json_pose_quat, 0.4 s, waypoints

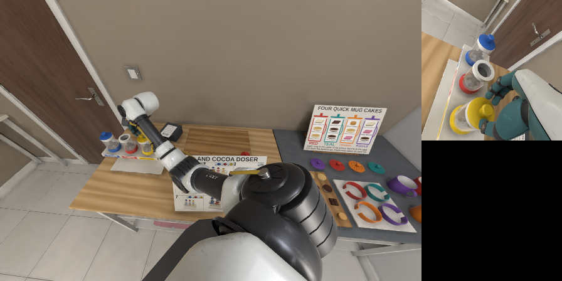R 633 -212 268, 0 0 -100, 95 30 0, 32, tips 15 24 124, 24 72 126, 7 69 125, -10 41 64, -22 39 57. Base. Head -49 47. Camera 45 -64 757, 45 -51 -73, -75 -66 0
{"arm": {"position": [0.633, -0.212, 0.268], "rotation": [0.002, -0.592, -0.806, 0.001], "gripper": 0.032, "thumb": [0.015, 0.024, 0.124], "index": [0.024, 0.072, 0.126], "middle": [0.007, 0.069, 0.125], "ring": [-0.010, 0.041, 0.064], "little": [-0.022, 0.039, 0.057]}, "base": [0.000, 0.000, 0.000], "head": [-0.854, 0.818]}

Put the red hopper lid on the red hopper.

{"arm": {"position": [0.607, -0.254, 0.319], "rotation": [-0.002, -0.567, -0.824, 0.000], "thumb": [0.015, 0.023, 0.124], "index": [0.024, 0.070, 0.126], "middle": [0.007, 0.070, 0.125], "ring": [-0.010, 0.040, 0.065], "little": [-0.021, 0.039, 0.060]}, "base": [0.000, 0.000, -0.001]}
